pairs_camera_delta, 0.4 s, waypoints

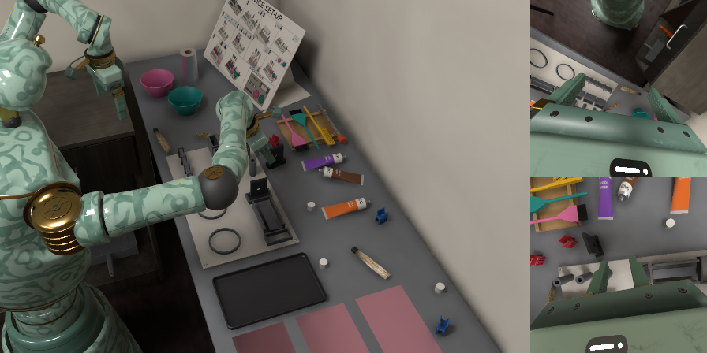R 6 -62 1552, 39 51 77, 41 65 -64, 35. L -389 -187 1428, 0 71 70, -60 -56 57, 110. Base. Camera 1160, 0 -71 -70

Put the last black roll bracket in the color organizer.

R: position x=+27 y=-48 z=+71 rotation rx=+1.7 ry=-2.6 rz=-7.9 | L: position x=+0 y=+0 z=+0 | base forward=+0 left=+0 turn_left=+0.0
